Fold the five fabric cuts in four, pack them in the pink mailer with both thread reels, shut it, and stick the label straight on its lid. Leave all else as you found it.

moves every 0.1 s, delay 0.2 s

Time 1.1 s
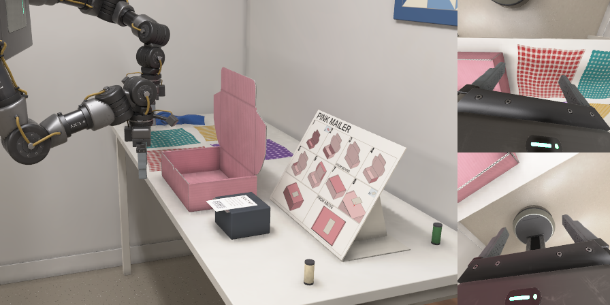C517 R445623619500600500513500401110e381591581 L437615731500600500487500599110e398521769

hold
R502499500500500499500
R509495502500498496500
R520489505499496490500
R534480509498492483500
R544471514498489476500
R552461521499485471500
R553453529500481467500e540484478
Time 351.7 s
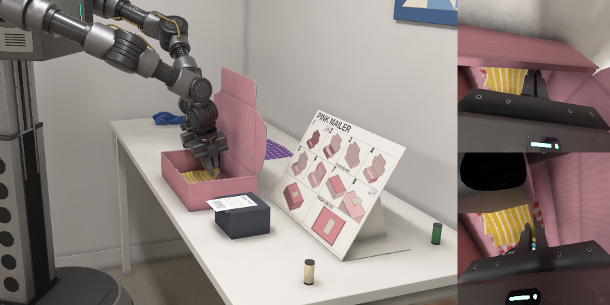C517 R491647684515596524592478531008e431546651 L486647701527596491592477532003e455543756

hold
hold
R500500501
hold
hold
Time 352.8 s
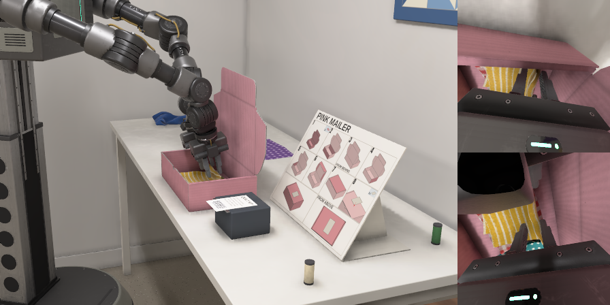C517 R492647684516596524592476531027e430546650 L486647702528596491592476531026e454543756

R507497503501499495500 L506498502501500496500
R504495501501499497500 L504495501501499497500
R501488500 L500489500
R498480498 L497480500500500500500
R495475497500500501500e504477482 L495475500500500501500
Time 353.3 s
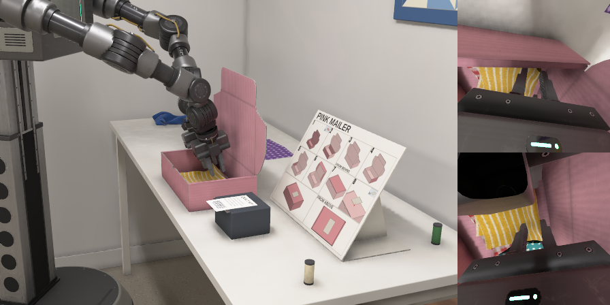C517 R494644684521594525590471532027e430545648 L488644702533594493590471531026e455542755

R493475496499500502500e503477483 L492475500500500502500
R491477496499500503500e501480485 L490477498499500503500
R488479495499501503500e501483484 L488479498499500503500
R486480494499501504500 L486480497499501504500
R483482493498501504500 L483482497500501504500e504485502
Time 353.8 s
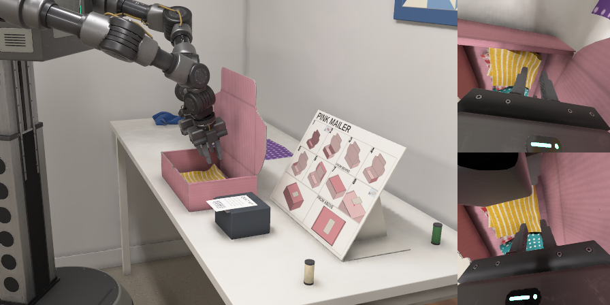C517 R490632682519595524591474531027e431535639 L483632702529595492592475531026e459534759

R482483494498502504500 L481483497500501505500e503485501
R480485493498502504500 L480485498500502505500
R480486493498502504500 L480486498500502505500
R480488493498502504500 L480488499500502504500
R480489493498502504500 L480489500500502504500
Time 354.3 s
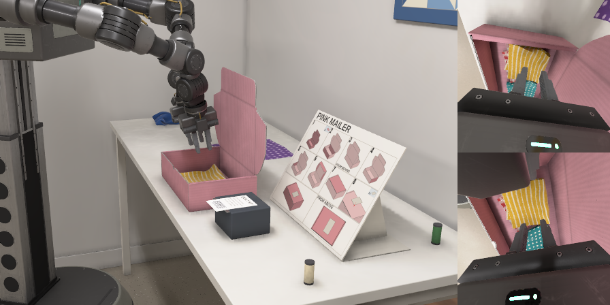C517 R481625679513597520594481529027e430528631 L475625701522597491594481529026e461528760

R478491493497503504500 L480491501500502505500
R479492494497503504500 L480492501500502505500
R480493494498503504500 L480493503501503504500
R483494495498503503500 L482495503501503503500
R485496496498502502500 L485496502500502503500
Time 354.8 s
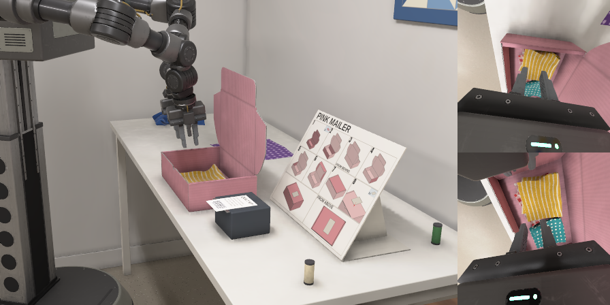C517 R471620676508598516596488525027e428524625 L465620701515598490596488525026e462525762

R489498497499502502500 L489498502500502502500
R493499498 L493499502
R496500500
R498500500 L499500500500500501500
hold
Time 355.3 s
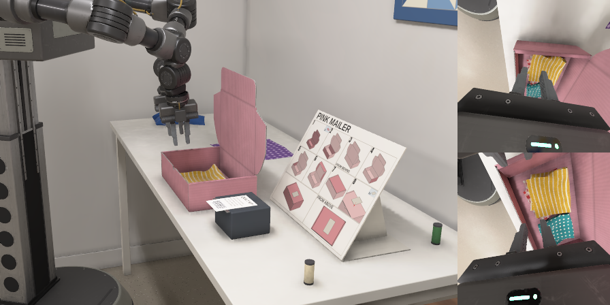C517 R466619675506599514597491523027e427523623 L460619702512599490597490522026e462525763

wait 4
R500500501
hold
hold
hold
R497500502499501500517 L499499502500502500540
R493500503499502501500 L498500505501504500540
R487500506500504501500 L496500511501508501540e503496507
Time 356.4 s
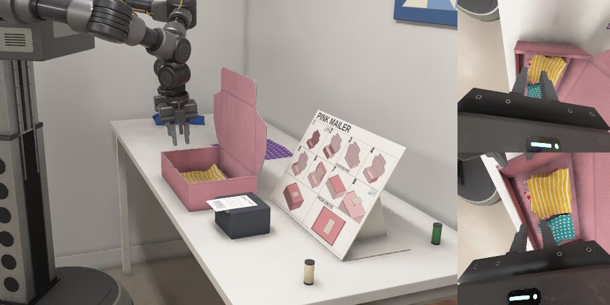C517 R466619675506599514597491522027e427523623 L460619702511599490597491521026e462525763

R482500508500506501500 L494500516501511501540e505495514
R476501510500508502500 L493500519501515502540e506494518
R474501512500509502500 L492501521501517502540
R472501513500510502500 L492501523501518502528
R472500512500510502500 L491501523501517502500
